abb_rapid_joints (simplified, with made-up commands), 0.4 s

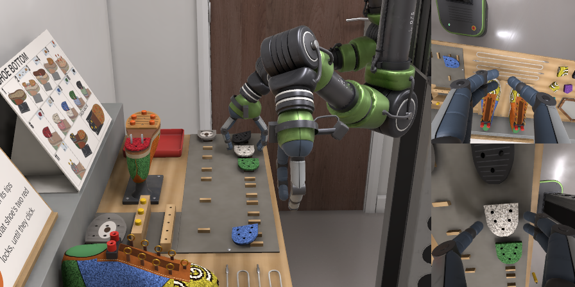R joints -12 -28 114 -11 -47 -163, 343 -180 32, 0 0 -100, -100 0 0, 69, tips 0 -43 146, 12 42 147, -12 42 146. L joints 41 -6 133 -30 -98 -141, 300 487 241, 0 0 -100, -4 100 0, 15, tips 0 17 146, 12 -16 146, -12 -16 146. Torso joints 780. Base. Camera 424 1307 710, 0 -91 -41, -100 1 -1
T_ROB_R: MoveAbsJ [-12.1,-28.0,113.6,-10.9,-46.7,-163.1], v10, fine, tool0;
T_ROB_R: g_MoveTo 68.6;
T_ROB_R: Set_thumb [0.0,-43.4,145.5];
T_ROB_R: Set_index [11.5,42.2,146.5];
T_ROB_R: Set_middle [-11.5,42.3,146.2];
T_ROB_L: MoveAbsJ [41.2,-6.0,132.6,-30.2,-97.5,-141.1], v10, fine, tool0;
T_ROB_L: g_MoveTo 15.0;
T_ROB_L: Set_thumb [0.0,16.5,145.7];
T_ROB_L: Set_index [11.5,-15.6,146.3];
T_ROB_L: Set_middle [-11.5,-15.5,146.4];
Set_torso [780.0];
Set_base [0.0,0.0,0.0];

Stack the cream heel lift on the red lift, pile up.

T_ROB_R: MoveAbsJ [-12.2,-27.4,111.2,-11.9,-45.2,-161.6], v30, fine, tool0;
T_ROB_R: g_MoveTo 68.7;
T_ROB_R: Set_index [11.5,41.7,146.5];
T_ROB_R: Set_middle [-11.5,42.6,146.3];
T_ROB_L: g_MoveTo 15.6;
T_ROB_L: Set_index [11.5,-15.7,146.2];
T_ROB_L: Set_middle [-11.5,-15.1,146.4];
